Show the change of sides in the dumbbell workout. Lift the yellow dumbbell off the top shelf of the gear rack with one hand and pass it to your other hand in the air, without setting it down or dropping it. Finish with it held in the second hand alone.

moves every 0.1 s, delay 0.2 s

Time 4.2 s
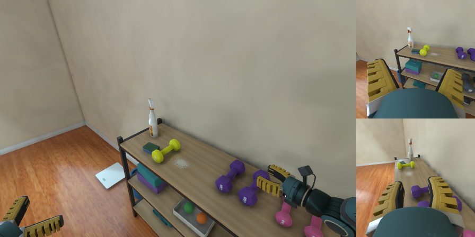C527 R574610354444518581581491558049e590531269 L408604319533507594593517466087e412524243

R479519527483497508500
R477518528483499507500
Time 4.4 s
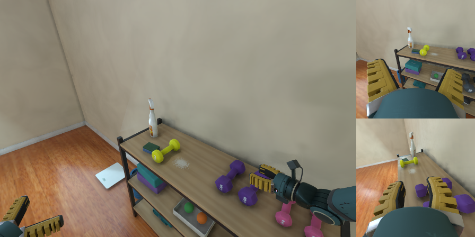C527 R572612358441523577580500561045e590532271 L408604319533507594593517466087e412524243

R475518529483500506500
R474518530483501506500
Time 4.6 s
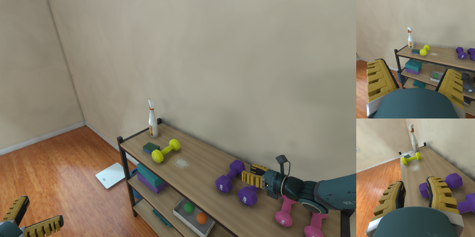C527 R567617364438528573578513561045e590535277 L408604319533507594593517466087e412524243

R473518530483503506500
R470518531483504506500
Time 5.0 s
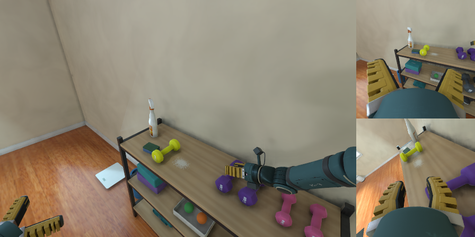C527 R553626379436542565577538552045e587542292 L408604319533507594593517466087e412524243

R466515533484509505500
R463514532485510506500
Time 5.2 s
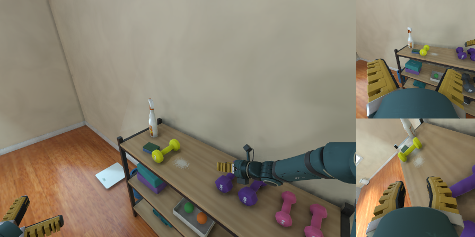C527 R547629386437547562577547543045e584545298 L408604319533507594593517466087e412524243

R462512532486511506500
R463510530488512506500
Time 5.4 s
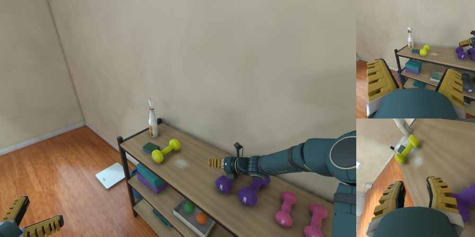C527 R539632393439551561577555532045e579548304 L408604319533507594593517466087e412524243

R462509530489513507500
R462508528490514507500
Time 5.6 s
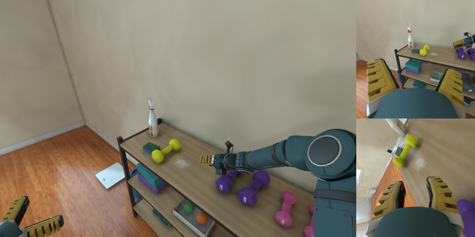C527 R530634400442554561577561520045e574551310 L408604319533507594593517466087e412524243

R461506527490515507500
R463504524492515508500
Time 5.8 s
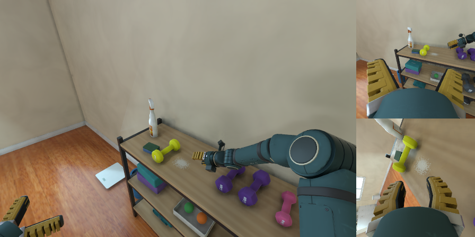C527 R524636405444555562575565510045e571553312 L408604319533507594593517466087e412524243

R463503523493515509500
R465503521493515509500
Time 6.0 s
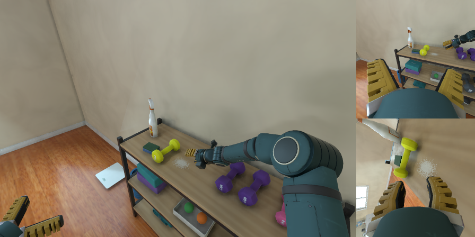C527 R516637410448557563572569498045e566556316 L408604319533507594593517466087e412524243

R466502520494515509500
R466503519495516509500
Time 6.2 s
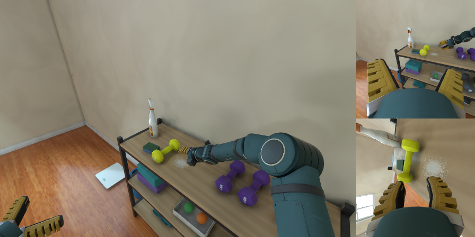C527 R507638416452557567565574483045e558561321 L408604319533507594593517466087e412524243

R467504519496516510500
R469508519497514509500
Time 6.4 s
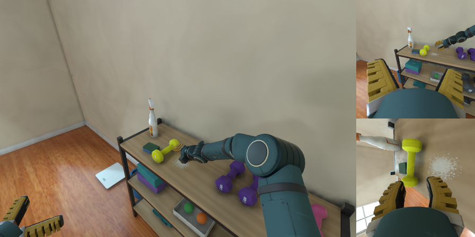C527 R499639420456557569557578473045e548563323 L408604319533507594593517466087e412524243

R473513519498511507500
R481517516499508504500
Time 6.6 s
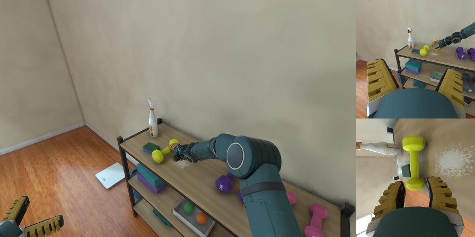C527 R492641424459556572548580465045e538565325 L408604319533507594593517466087e412524243

R489520513
R496516509
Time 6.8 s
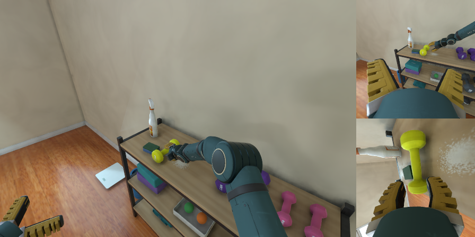C527 R488643427461555574544581462045e534568325 L408604319533507594593517466087e412524243

R501507504
hold
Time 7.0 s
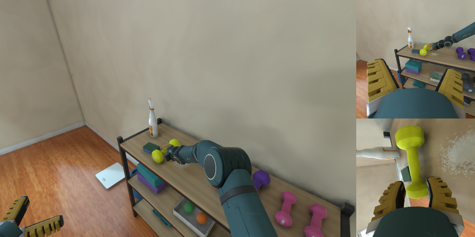C527 R486648429462555574543582461045e530573327 L408604319533507594593517466087e412524243

hold
hold
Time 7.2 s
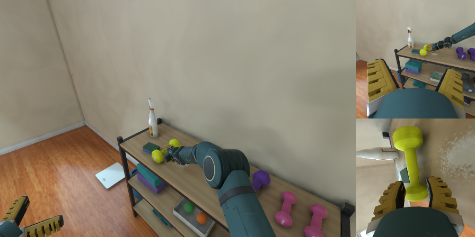C527 R486648430462555574543582461045e530575328 L408604319533507594593517466087e412524243

hold
hold
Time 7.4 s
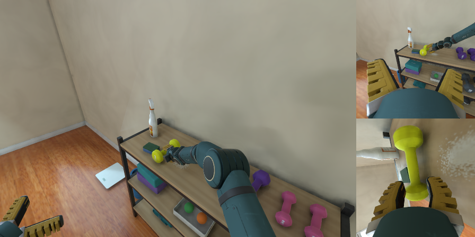C527 R486648430462555574543582461045e530575328 L408604319533507594593517466087e412524243

R501500501
hold
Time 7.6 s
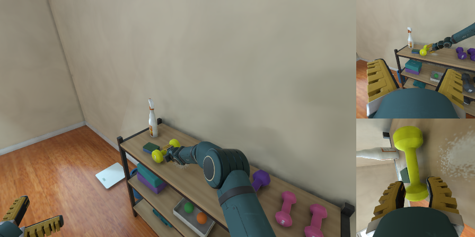C527 R486648430462555574543582461045e529575328 L408604319533507594593517466087e412524243

hold
hold
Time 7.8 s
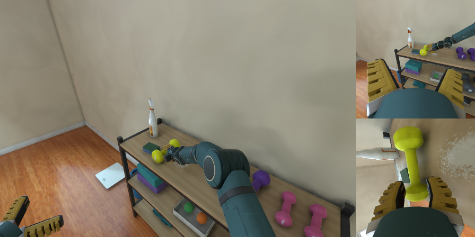C527 R487648430462555575543582461045e530575328 L408604319533507594593517466087e412524243

R499501501
R494505507499500500500
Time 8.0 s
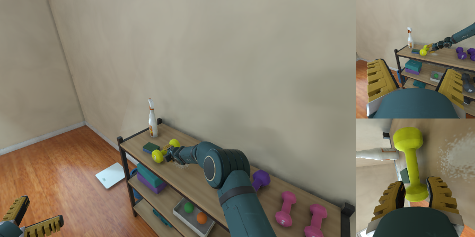C527 R487648430462555574543582461045e530575328 L408604319533507594593517466087e412524243

R489509514499500499500
R487512519499499498500
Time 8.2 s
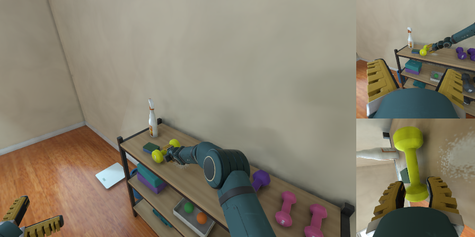C527 R485649432462555574543582461045e531578329 L408604319533507594593517466087e412524243

R487513520
R492512518499500499500
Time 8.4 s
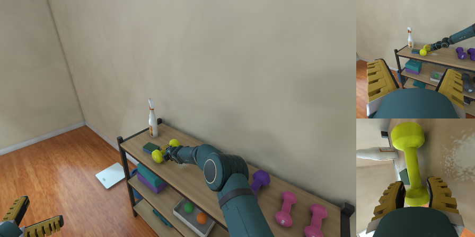C527 R482652435462557573544581461045e532585331 L408604319533507594593517466087e412524243

R492510514499500500492
R493508512500500500500
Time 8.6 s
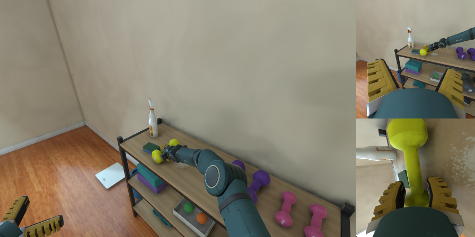C527 R480654439463557573545580460045e533595333 L408604319533507594593517466087e412524243

R495507509
R497507507
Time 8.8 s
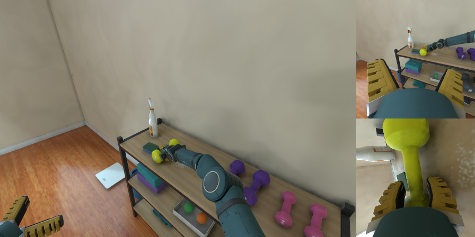C527 R479656441463558573545580459045e532599333 L408604319533507594593517466087e412524243

R498507506
R499508504501500500462
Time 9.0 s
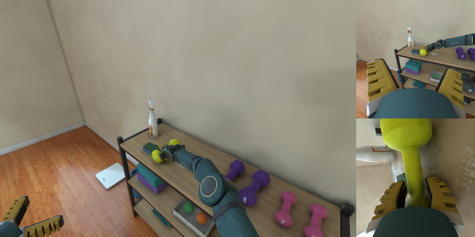C527 R478656443463558573545580459039e529607333 L408604320533507594593517466087e412524244

hold
hold
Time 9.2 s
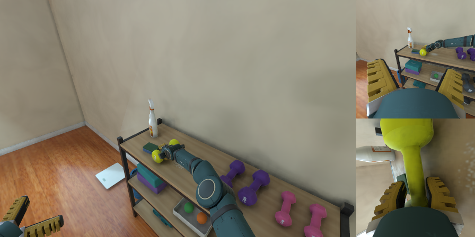C527 R478657444463558573545579459029e528609333 L408604320533507594593517466087e412524244

R499504502500501501500
hold
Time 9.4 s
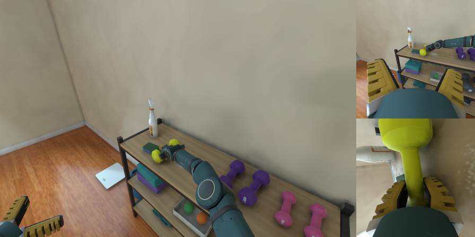C527 R478657444463557573545580460029e528609333 L408604320533507594593517466087e412524244

hold
hold
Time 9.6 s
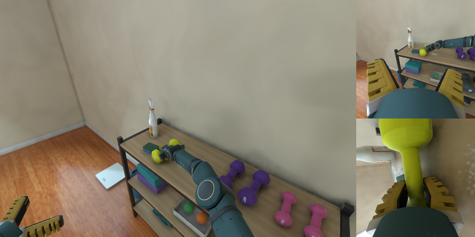C527 R478657444463557573545580460029e528610333 L408604320533507594593517466087e412524244

R500501501500500500500
hold
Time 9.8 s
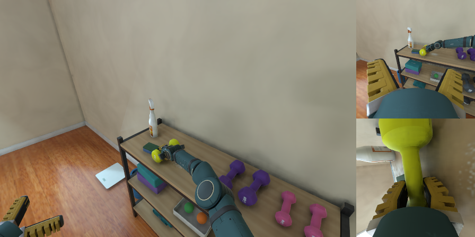C527 R478657444463557573545580460029e527610333 L408604320533507594593517466087e412524244

hold
hold
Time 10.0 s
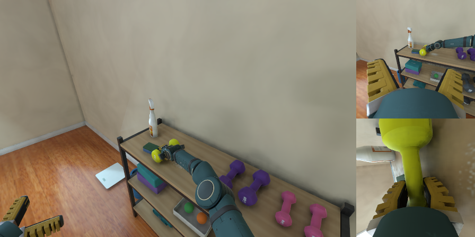C527 R478657444463557573545580460029e528609333 L408604319533507594593517466087e412524244

R500501501
hold
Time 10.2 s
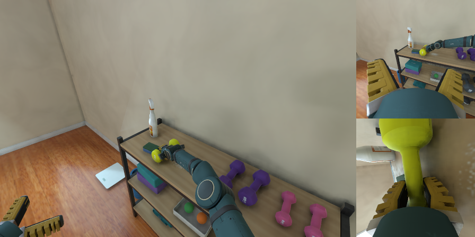C527 R478657444463557573545580460029e528609333 L408604319533507594593517466087e412524244

hold
hold
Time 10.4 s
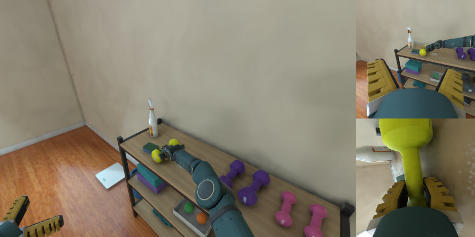C527 R478657444463557573545580460029e528609333 L408604319533507594593517466087e412524244

R500501501500500500510
R500501501500500500508
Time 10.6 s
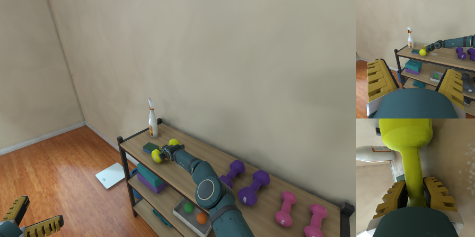C527 R478657444463557573545580460028e528609333 L408604319533507594593517466087e412524244

hold
hold
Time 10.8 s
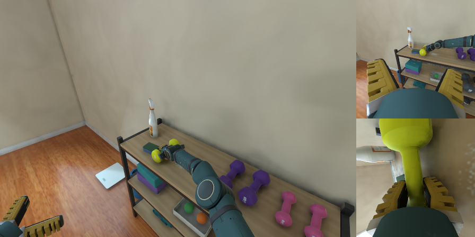C527 R478657444463557573546580460028e528609333 L408604319533507594593517466087e412524244

R500503500500500500500
R498504502502500502500
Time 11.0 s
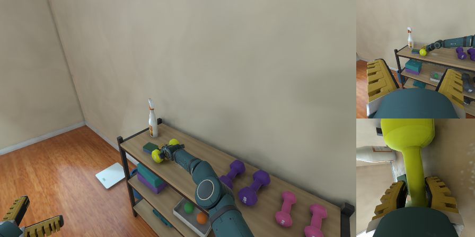C527 R478657444463557573545580460036e527609333 L408604319533507594593517466087e412524243

R498506505503500504500
R498507505502500503500
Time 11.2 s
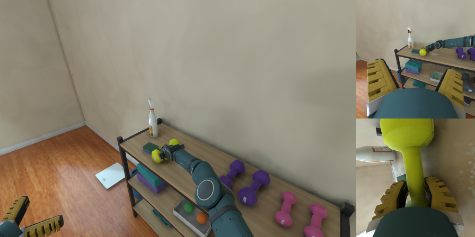C527 R478657445463556574544581461036e527610333 L408604320533507594593517466087e412524244

R498507503501500502465
hold
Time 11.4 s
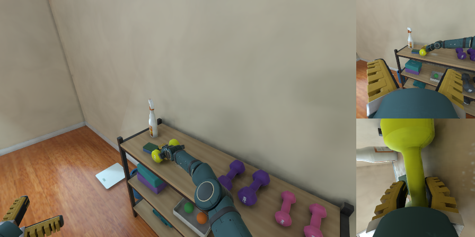C527 R478657446461555574542582461037e526612333 L408604320533507594593517466087e412524244

hold
hold
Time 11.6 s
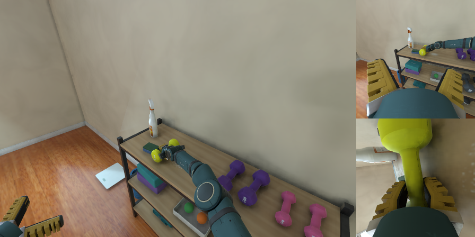C527 R478657445461554574542583462029e527612333 L408604319533507594593517466087e412524244

hold
R499505501
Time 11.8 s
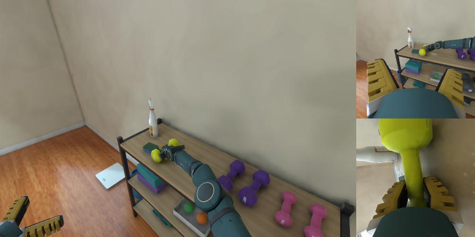C527 R478657446461554575542583463028e527613333 L408604320533507594593517466087e412524244

hold
hold
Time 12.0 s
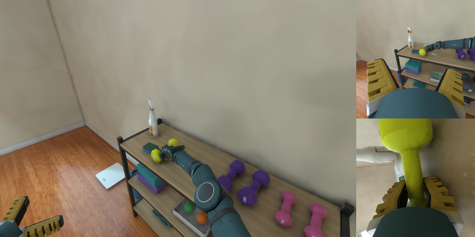C527 R478657446461553575542583463028e527613333 L408604320533507594593517466087e412524244

R498497499 L504501508503502503465
R498489496 L508502516505505507500
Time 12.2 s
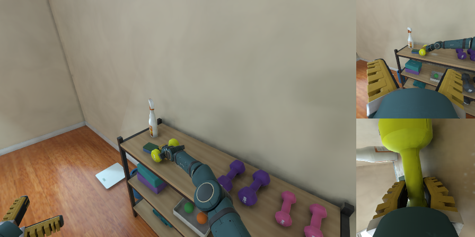C527 R478657446461553575542583463028e527613333 L408604320533507594593517466087e412524244

R497476491 L512503521507507509500
R496462486501500500500 L514502521509508511500
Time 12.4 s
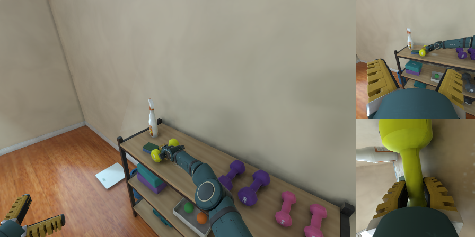C528 R477657444461554575542582462028e529609332 L409604322536505593591522464087e410525245

R499452481502497496500 L515501522511509512500
R499450475501493494500 L516502524511509512500
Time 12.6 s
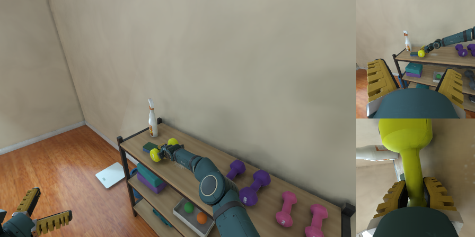C528 R476651441461554574541583461028e531598332 L413605327541502591586532460075e407527249

R498459472501489491500 L516503526510509512500
R496470471502486488500 L516502525510509512500
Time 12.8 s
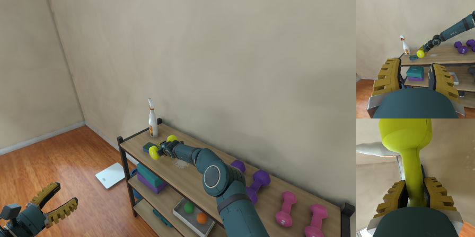C527 R476644438460556573545581463028e532592332 L415605332546499589581540458054e405529251

R496478471502485488500 L516503524510509513500
R496478473502485488500 L516503525511509513500
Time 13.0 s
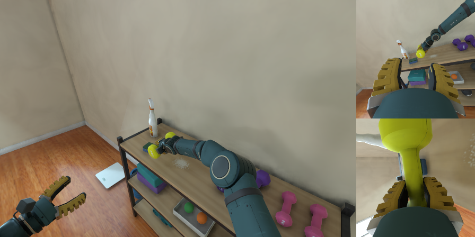C527 R475637430458560568557576469028e538578329 L419606339554497584572553456053e402533259

R497479472501486488500 L516502525511509512500
R496478471501485487500 L517502526511509512500
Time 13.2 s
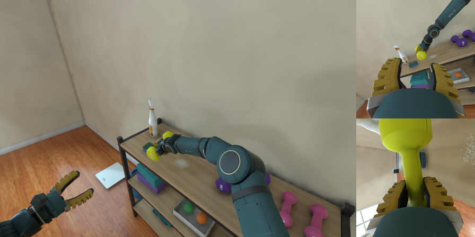C528 R475634424456563564566571476028e542574328 L423607344560496580564563456053e400535263

R496478472502485487500 L516502526510509513500
R496478472502485488500 L516503525510509513500
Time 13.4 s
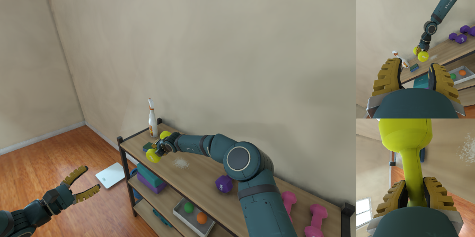C528 R474631418455568559575564484028e545570327 L427607350566495575554572458053e399538268

R496478471501485488500 L517503525511509513500
R496479471501485488500 L516502525511509512500
